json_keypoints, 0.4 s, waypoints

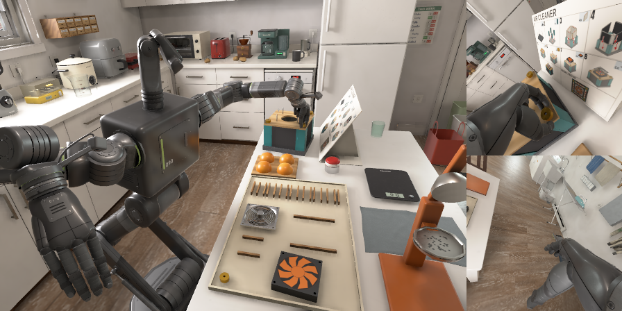R 275 -455 1068, 0 0 -100, 94 -35 0, 96, tips 15 -12 123, 21 106 124, 4 106 125, -13 107 122, -28 104 102. L 335 636 917, 1 0 -100, -3 -100 0, 32, tips 16 -23 124, 24 -70 125, 7 -70 125, -10 -40 66, -22 -39 59. Base. Camera 676 -637 1452, -44 76 -47, 88 47 -6
{"right": {"points": [275.0, -455.1, 1187.8, 220.2, -435.4, 1067.9, 329.1, -475.4, 1067.7], "thumb": [15.0, -12.0, 123.1], "index": [21.1, 105.6, 124.2], "middle": [4.0, 106.3, 125.3], "ring": [-12.5, 106.7, 121.6], "little": [-28.1, 104.4, 102.2]}, "left": {"points": [334.5, 635.9, 1036.7, 334.3, 610.2, 916.6, 336.0, 661.8, 916.7], "thumb": [15.5, -23.3, 124.0], "index": [23.9, -69.9, 125.1], "middle": [6.6, -69.9, 125.3], "ring": [-9.8, -40.1, 66.2], "little": [-21.5, -39.5, 59.1]}, "base": [0.0, 0.0, 0.000]}

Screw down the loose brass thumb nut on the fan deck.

{"right": {"points": [274.9, -455.2, 1187.8, 220.1, -435.4, 1068.0, 329.0, -475.4, 1067.7]}, "left": {"points": [333.5, 636.1, 1035.2, 333.4, 617.4, 915.2, 335.3, 654.8, 915.3], "thumb": [14.6, -29.3, 124.1], "index": [23.9, -64.8, 125.2], "middle": [6.6, -62.6, 125.4], "ring": [-9.8, -40.2, 66.3], "little": [-21.3, -39.4, 58.5]}, "base": [0.0, -0.1, 0.000]}
